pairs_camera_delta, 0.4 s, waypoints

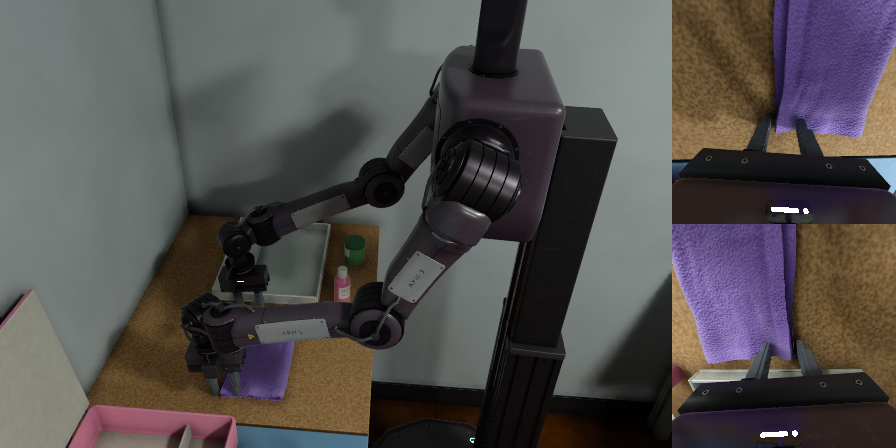R -208 210 1447, 11 84 54, -99 4 14, 36. L -233 348 1239, 11 84 54, 99 -5 -13, 36. Base. Camera 993, 1 -83 -55

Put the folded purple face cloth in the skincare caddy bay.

R: position x=+10 y=+2 z=+0 rotation rx=+0.0 ry=+0.0 rz=-0.1 grip=-36 | L: position x=+13 y=+3 z=+0 rotation rx=-0.1 ry=+0.1 rz=+0.1 grip=-36 | base forward=+0 left=+0 turn_left=+0.0
